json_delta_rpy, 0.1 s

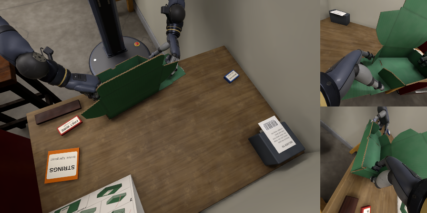R 604 -257 47, 24 -4 -97, 17 98 0, 3, tips 12 40 122, 22 56 123, 8 60 123, -10 43 56, -22 42 51. L 580 27 41, 12 -79 -60, -99 -14 0, 96, tips 15 9 124, 23 -102 125, 7 -103 126, -10 -40 66, -22 -39 60. Base. Camera 957 -207 631, -32 23 -92, 48 87 5

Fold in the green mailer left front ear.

{"right": {"grip": 0.00}, "left": {"position": {"x": 10.0, "y": 3.5, "z": 0.6}, "rotation": {"roll": 0.5, "pitch": -1.0, "yaw": -0.3}, "grip": 0.89, "middle": {"middle_x": 0.0, "middle_y": -2.9, "middle_z": 0.0}}}
